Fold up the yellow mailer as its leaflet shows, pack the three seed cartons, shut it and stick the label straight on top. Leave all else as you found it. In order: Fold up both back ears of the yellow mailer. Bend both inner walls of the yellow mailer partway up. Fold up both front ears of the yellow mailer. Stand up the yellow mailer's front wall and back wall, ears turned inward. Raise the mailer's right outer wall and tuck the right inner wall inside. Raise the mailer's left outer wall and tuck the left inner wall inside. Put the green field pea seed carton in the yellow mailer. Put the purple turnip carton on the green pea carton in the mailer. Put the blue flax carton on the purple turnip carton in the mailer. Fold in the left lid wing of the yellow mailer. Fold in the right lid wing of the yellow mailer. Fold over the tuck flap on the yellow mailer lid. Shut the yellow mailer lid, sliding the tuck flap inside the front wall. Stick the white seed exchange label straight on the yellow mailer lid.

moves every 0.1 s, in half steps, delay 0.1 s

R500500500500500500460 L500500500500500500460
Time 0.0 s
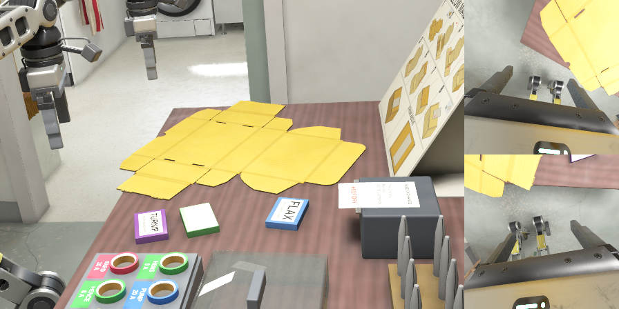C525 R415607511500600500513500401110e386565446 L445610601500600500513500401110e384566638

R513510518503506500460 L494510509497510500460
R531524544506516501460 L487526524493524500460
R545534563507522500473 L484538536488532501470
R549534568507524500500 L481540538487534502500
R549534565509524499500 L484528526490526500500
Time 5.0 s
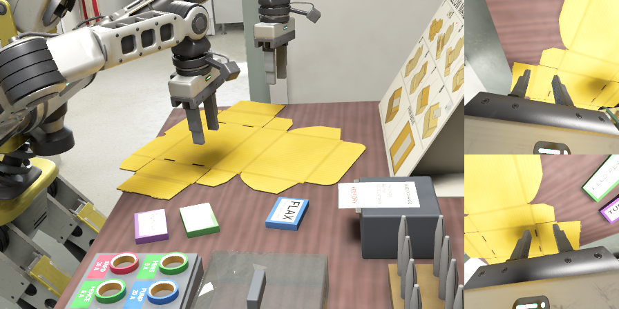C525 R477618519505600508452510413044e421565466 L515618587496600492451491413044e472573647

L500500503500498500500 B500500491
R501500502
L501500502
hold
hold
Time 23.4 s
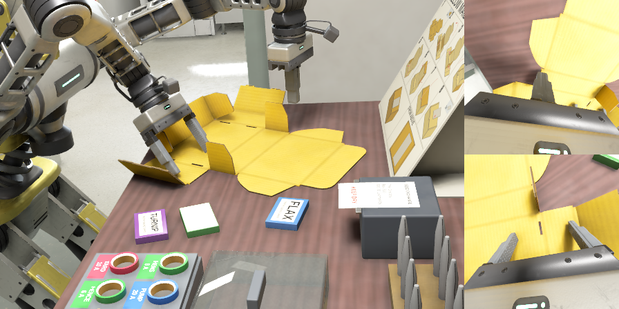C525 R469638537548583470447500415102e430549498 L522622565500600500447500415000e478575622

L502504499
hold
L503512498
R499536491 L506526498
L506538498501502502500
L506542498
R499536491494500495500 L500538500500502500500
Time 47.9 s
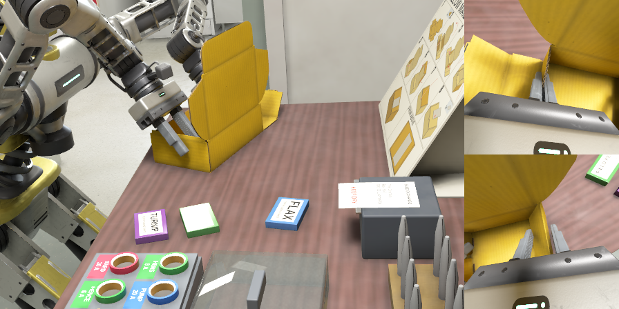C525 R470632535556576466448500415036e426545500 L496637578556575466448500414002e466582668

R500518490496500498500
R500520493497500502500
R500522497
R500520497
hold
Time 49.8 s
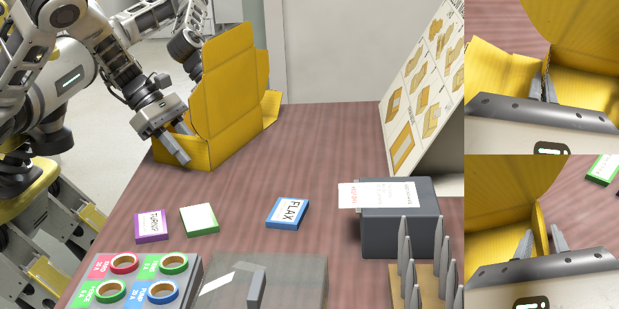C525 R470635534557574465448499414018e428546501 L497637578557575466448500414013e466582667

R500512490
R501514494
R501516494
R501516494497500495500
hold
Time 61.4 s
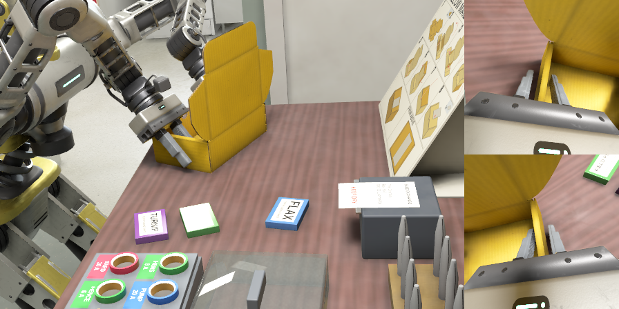C525 R469636533556575465447501415050e428547499 L496636578557574464447499415042e464581668

hold
hold
hold
R492482506503498508500 L496482508507498507500
R477454516513500525500 L486452518519500526500e492474499
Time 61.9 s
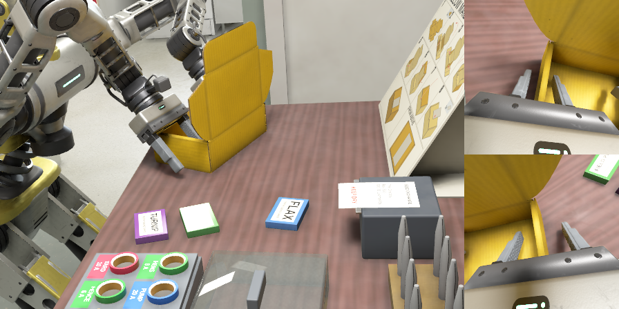C525 R469635533555576466447500415078e427546498 L496635579555576466448500415042e464580668

R461430518524506537500 L477428524525500541500e493466493
R446422507530514542500 L475424530525498551500
R433432479530522538500 L481430536521490556500
R425460436521534526500 L496448542510476559500
R428486404513544515500e419522411 L511464546504464561500
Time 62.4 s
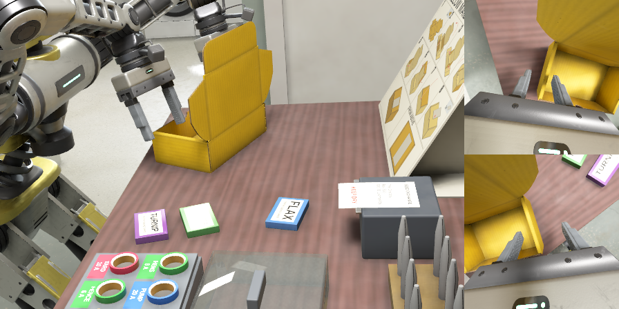C525 R454618530524595480434501425078e412547477 L492617587516597483456492411042e463572665

R450498388509550509500e418530416 L521472549502460560500
R486500387505548507500e437538429 L524474547502458560500
R536502393502540506500e475538454 L526476543500456559500
R575504399500534503500e504528478 L532478531499452557500
R591504400497534500500 L546484509496446552500
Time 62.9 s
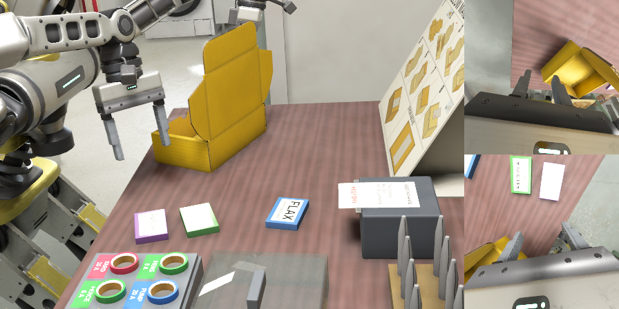C525 R456617502510597480411500455078e400556461 L498610599469593479503479402042e467574661

R592510402497532500500 L560490484492442547500
R587524408497530500500e543532494 L572496466490436544500
R570538425497524500500e541538492 L577498457488432541500
R539550458497514500500 L581498452488432538500
R512546486 L582496449489432540500
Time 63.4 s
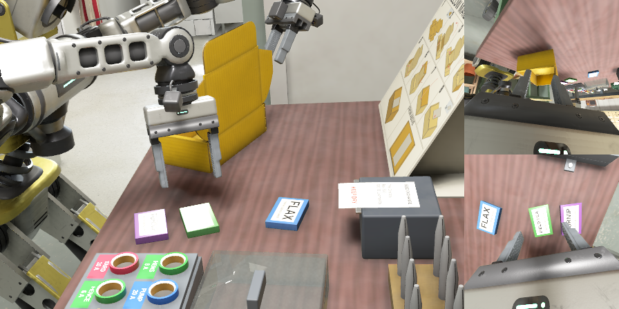C525 R474624482505597477403499476078e409564460 L517608590455572447564484424042e475580647

R502528499 L579498446489434540500e531552433
R502508499499500498500 L551502441491452536500e524554441
L489512434495494523500
R500500500 L450512437499522508500
L461506466500520500500
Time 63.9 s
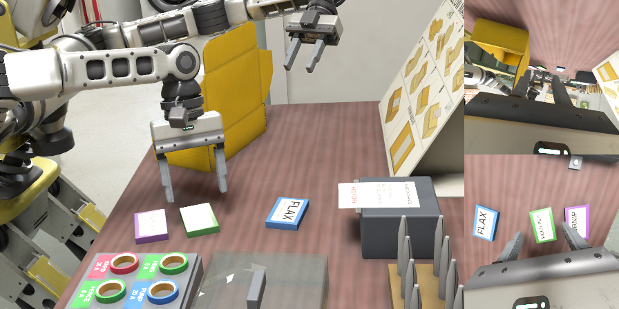C525 R474628482505597476403500477078e410565459 L522609574452557434582501442042e481590634

hold
hold
L500500500
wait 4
R499500498
hold
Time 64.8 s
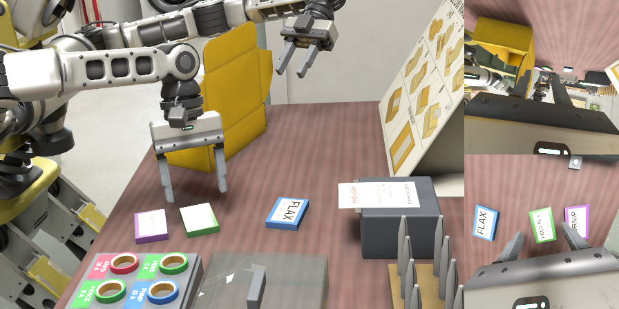C525 R474628482506597476403500477078e410565459 L520609573451558435580500440042e481590634

hold
hold
R498532497500500500490
R497560495e507538483
R498560494e508538484
R499540498e506524491
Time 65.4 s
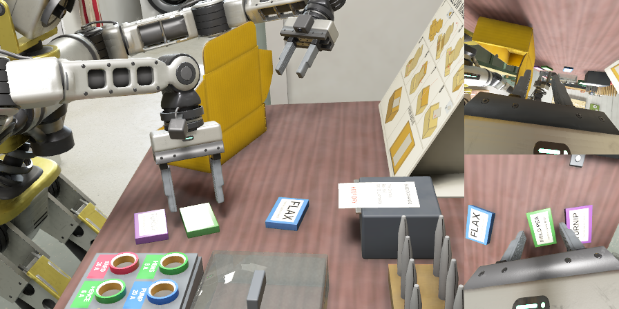C525 R474636481505597476403500477068e411570457 L520610573451558435580500440042e481590634

R500520500
hold
R500500500
hold
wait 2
R500500500500500500497
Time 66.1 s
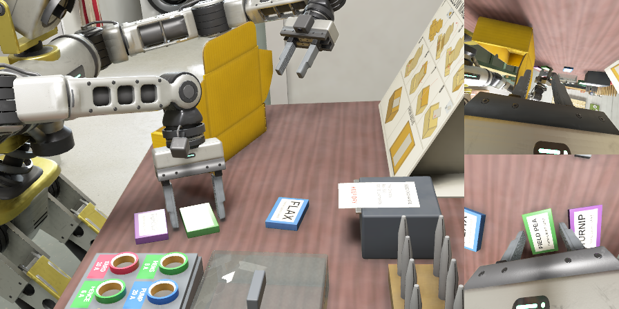C525 R474639481506597476403500477068e411571456 L520609573451558435580500440042e481590634

hold
R500500500500500500497
hold
R500500500500500500497
hold
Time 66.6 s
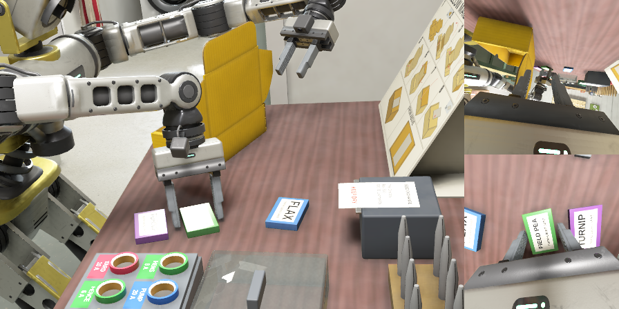C525 R474639481506597476403500477059e411571456 L520609573451558435580500440042e481590634

R500500500500500500497
hold
R500500500500500500497
hold
R500500500500500500497
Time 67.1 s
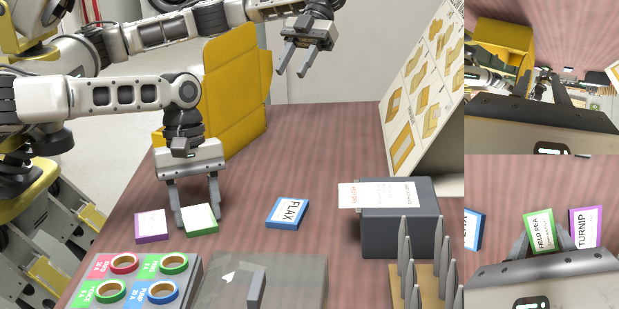C525 R474639481506597476403500477052e411571456 L520609573451558435580500440042e481590634

hold
R500472500
R502422499
R491396511500496500500
R468404535500488500500e473460510
R446436558500480500500
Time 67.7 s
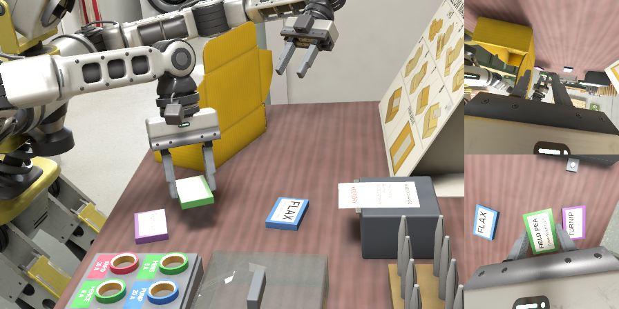C525 R471622484507597477404500473052e407565458 L520610573451558435580500440042e481590634

R428470578500474500500
R418492588500470500500
R413498592500470500500e484478509
R424500596501468502500e498468521
R443500602501466502500
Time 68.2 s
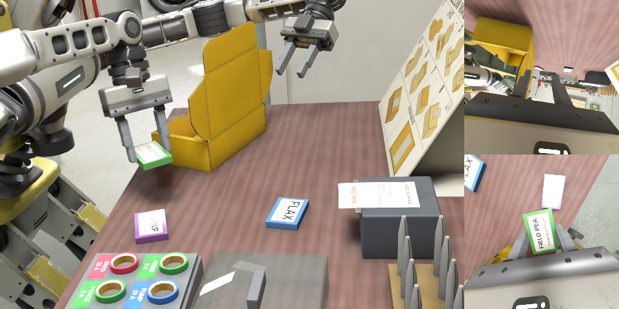C525 R451617507513597479414500448052e402559460 L520609573451558435580500440042e481590634

R482500609501466502500
R529500609501468502500
R562502611501468502500e588476585
R574502610501468502500e585484591
R575502608503470500500e578496592
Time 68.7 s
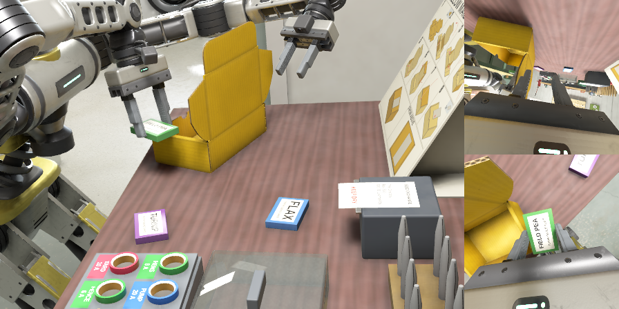C525 R457617535518597483433499425052e420551479 L520609573451558435580500440042e481590634

R579502606502472499500e572508591
R584512597502478499500e567518587
R590526581502486499500e563528581
R573558554e553538560
R540596525e543544533
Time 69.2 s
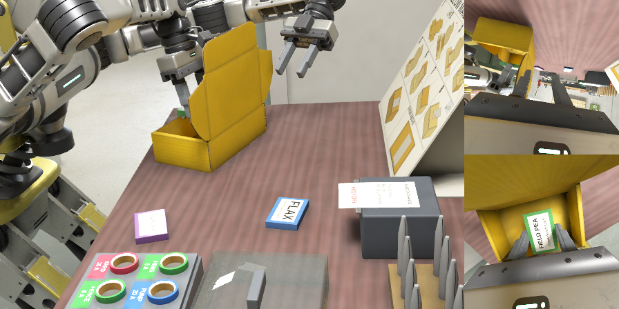C525 R477623557520597486446499416052e437556500 L520610574451558435580500440042e481590634

R515600507e532540514
R504570502
R501536502
R500514500
hold
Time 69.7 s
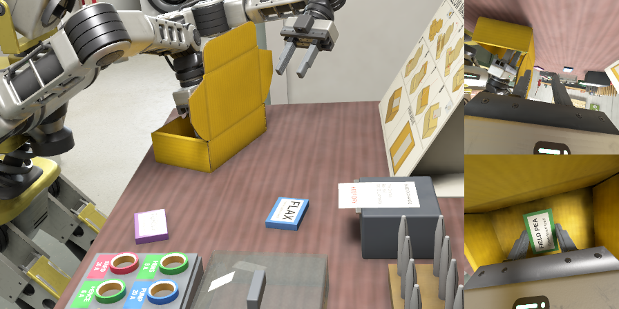C525 R479639558521597487446500416052e442563502 L520609573451558435580500440042e481590634

hold
R500500500500500500526
hold
hold
hold
R498492501
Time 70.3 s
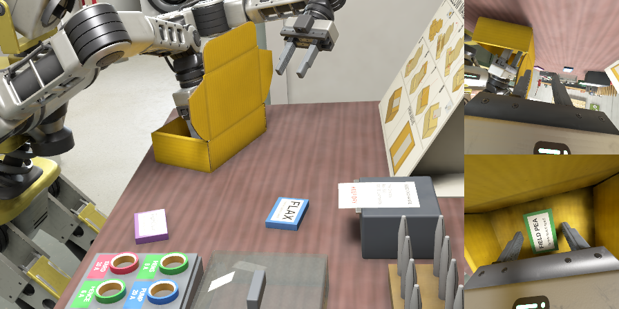C525 R479639558521597487446500416078e442563502 L520610573451558435580500440042e481590634

R493446505
R484402504
R463398482
R442424453500504500500e447456447
R428458421500514500500e438466424
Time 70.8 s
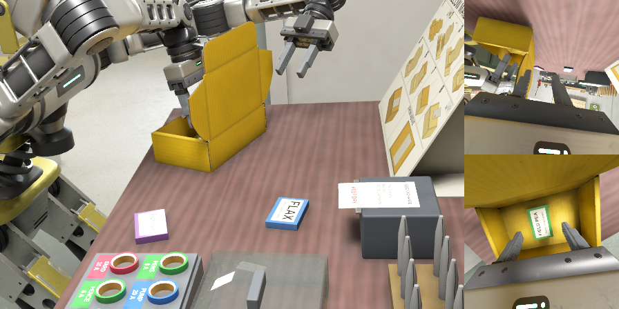C525 R473621556521597487446500416078e433554496 L520610574451558435580500440042e481590634

R424484402500526500500e433480413
R425498392500534503500e429492408
R424502390500538503500e423502410
R424502387498540501500e415510413
R428502386498540501500e411520414
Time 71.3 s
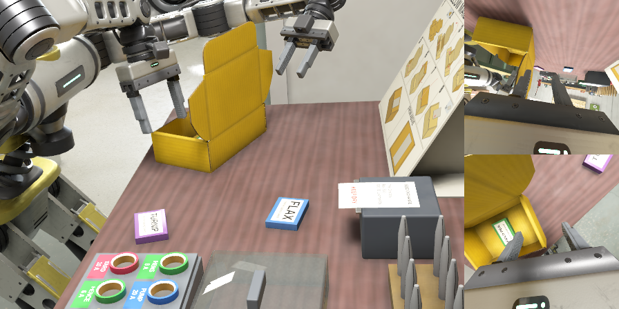C525 R454617530517597482426501432078e413552472 L520610574451558435580500440042e481590634

R454504381498542501500e416534420
R485506376500544503500e426548428
R514506372500542503500e441552442
R532506373498540501500e459548456
R537518380497538500500e473544465
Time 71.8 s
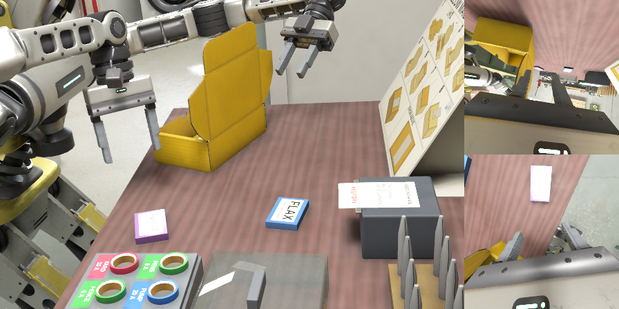C525 R448618498509597478407500464078e396564454 L520609573451558435580500440042e481590634

R534534392498534501500e483540473
R520548432498522501500e493530483
R509552474
R502534496
hold
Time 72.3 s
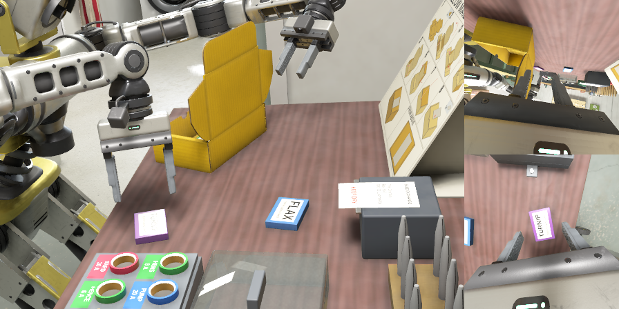C525 R454627480504597476401499483078e394571450 L520610574451558435580500440042e481590634

R500502500
hold
R500506500500500500490
R501532494
R502558489
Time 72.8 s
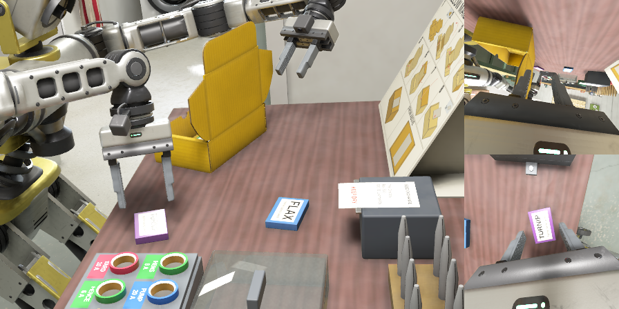C525 R454630480504597476401500483068e394572450 L520609574451558435580500440042e481590634

R501558492
R500540497e506526491
R500520500e503520493
hold
hold
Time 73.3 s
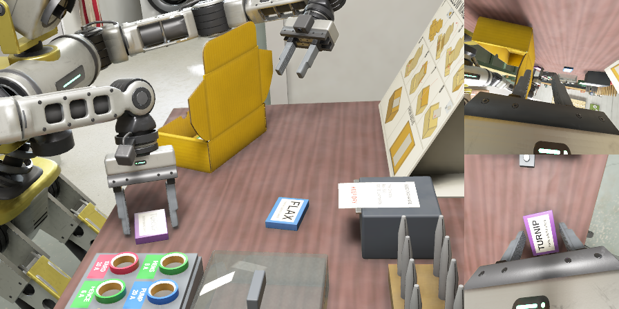C525 R454640479504597476401500483068e395577448 L520610573451558435580500440042e481590634

hold
R500500500500502500497
hold
R500500500500500500497
hold
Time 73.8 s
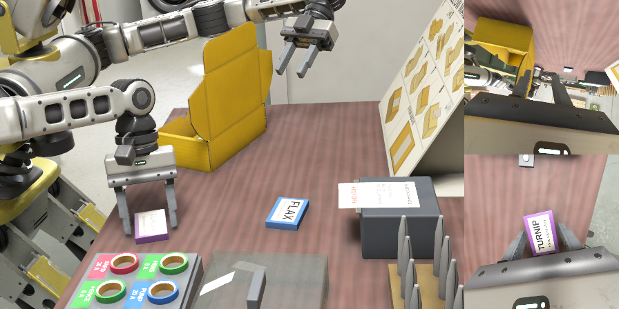C525 R454640479504597476401500484062e395577448 L520609573451558435580500440042e481590634

R500500500500500500497
hold
R500500500500500500497
hold
R500500500500500500497
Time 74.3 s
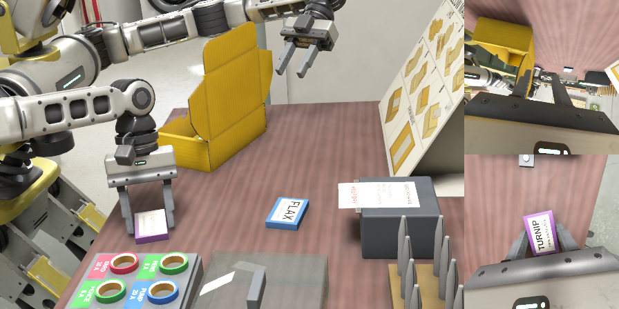C525 R454640479504597476401500484056e395577448 L520609573451558435580500440042e481590634

hold
R500500500500500500497
hold
R500492500
R500452500
R500408503
R494398522500494500500
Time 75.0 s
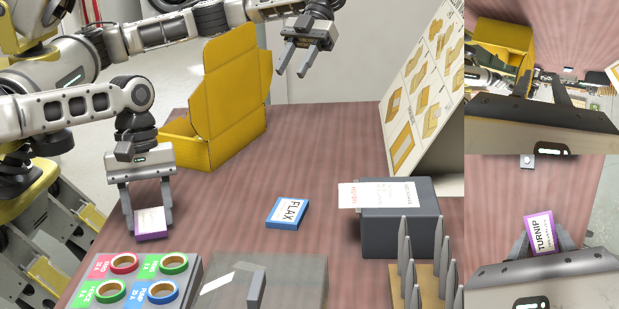C525 R454633478504597476401500484052e394575449 L520610573451558435580500440042e481590634

R487414547500486500500e500458517
R479448577500476500500e512458521
R471478600500468500500e523460525
R468496609500466500500e532460531
R469500611500464500500e540456538
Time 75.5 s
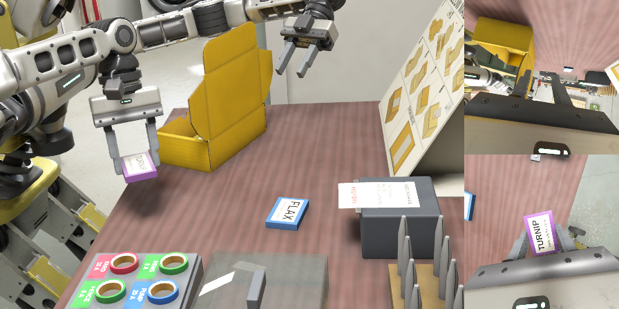C525 R449617496509597477406500465052e398564455 L520610573451558435580500440042e481590634

R487500613500464500500e556454551
R512500612501464502500e570458563
R538500608501464502500e578468572
R559500603503466500500e581478575
R568502601503466500500e580488578
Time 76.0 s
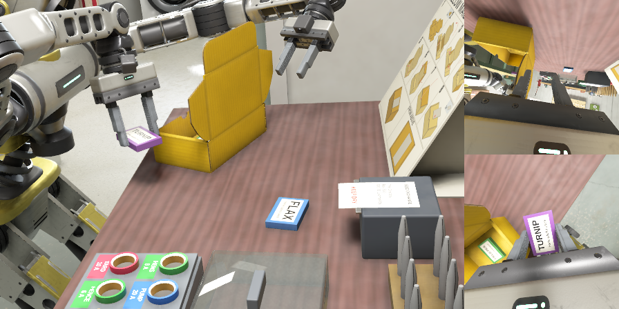C525 R451617525515597480423499437052e416554472 L520610573451558435580500440042e481590634

R569502600502466499500e574498580
R573502598502466499500e568504581
R576502596502470499500
R582512584502480499500
R585526567502488499500
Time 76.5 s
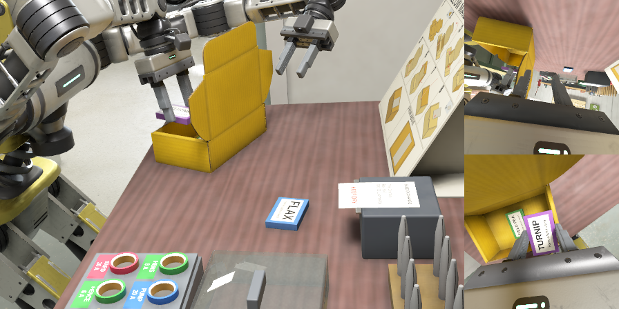C525 R469617551520597486444500417052e434555494 L520609573451558435580500440042e481590634

R561562540
R532592517
R511582502e521530509
R503550500
R500520500
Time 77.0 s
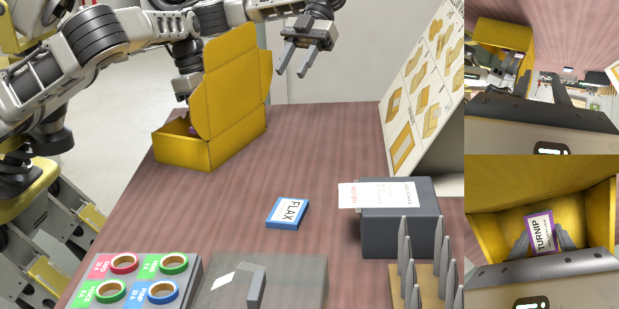C525 R480634558520597487446500416052e442563501 L520610573451558435580500440042e481590634

hold
hold
hold
R500500500500500500526
hold
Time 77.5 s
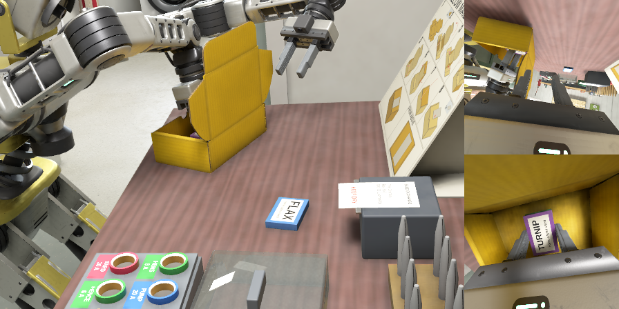C525 R479635558521597487446500416067e442564501 L520609573451558435580500440042e481590634

hold
hold
R498492501
R491450504
R480406502
R455408475500502500500
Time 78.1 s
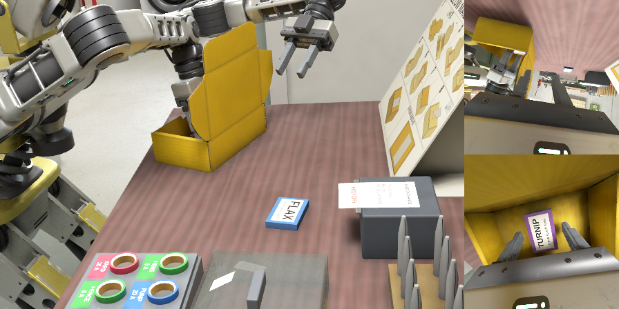C525 R478628559521597487446500416078e439559500 L520610573451558435580500440042e481590634

R435440441500506500500
R425472413500518500500e437472419
R423490400498530501500e432480416
R423500393498538501500e428492414
R426502390498540501500e424502412
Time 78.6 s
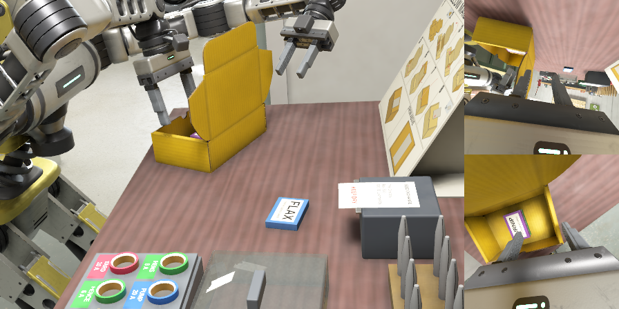C525 R461617540519597484434501425078e423553480 L520609574451558435580500440042e481590634

R428502389501542502500e417512415
R438502389501544502500e415522419
R481504391500544503500e436530435
R530502395498546501500
R570502405498544501500
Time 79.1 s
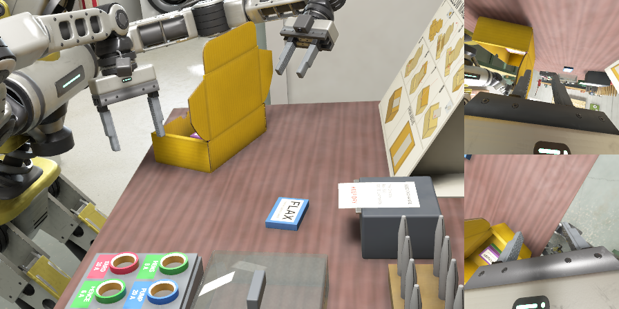C525 R449617511511597479411501455078e405559461 L520609573451558435580500440042e481590634

R593502416498542501500
R604502425498540501500e540508515
R609504432498540501500e551504527
R613504438499542498500e566506537
R616504446499542498500
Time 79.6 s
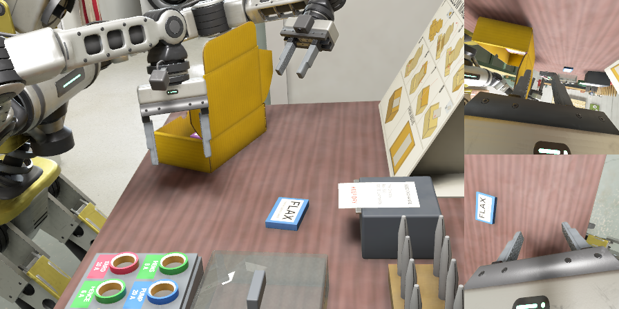C525 R475617491502597477400500491078e416562465 L520610574451558435580500440042e481590634

R614504460499538498500
R611508472497536500500
R599514481497532500500
R584522484499526498500
R574526484499524498500
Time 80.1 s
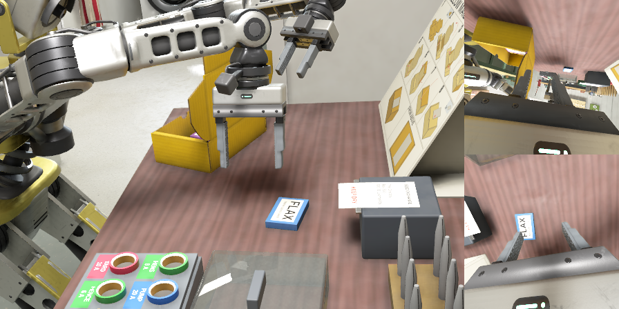C525 R502618483493597477403499524078e437570481 L520610574451558435580500440042e481590634

R553536489499518498500
R525548497
R506542498
R500522497
hold
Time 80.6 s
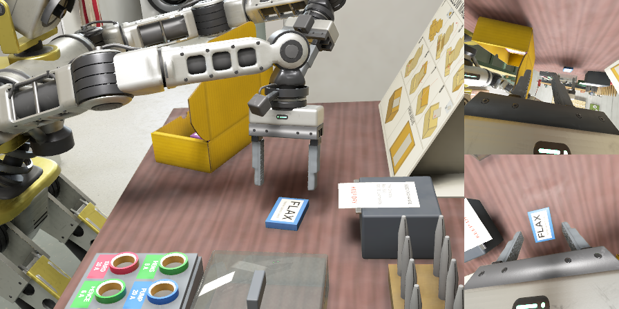C525 R511628481492597478406500534078e443577487 L520609573451558435580500440042e481590634

hold
R500506500500500500490
R500532497
R501558492
R500558493
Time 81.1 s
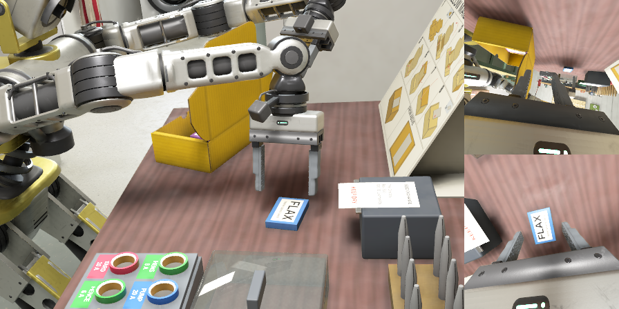C525 R511632481492597478406500534078e444580486 L520609574451558435580500440042e481590634

R500538497
R500518500
hold
hold
hold
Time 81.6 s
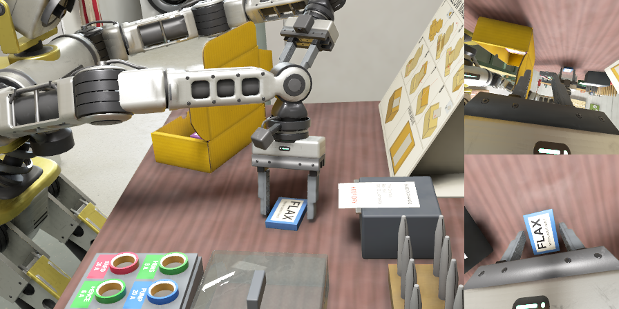C525 R511639480492597478406500534068e444582485 L520609573451558435580500440042e481590634

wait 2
R500500500500500500497
hold
R500500500500500500497
hold
R500500500500500500497
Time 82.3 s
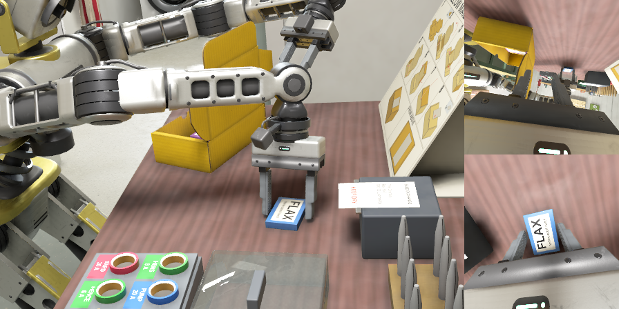C525 R511639480492597478406500534062e444582485 L520609573451558435580500440042e481590634

hold
R500500500500500500497
hold
R500500500500500500497
hold
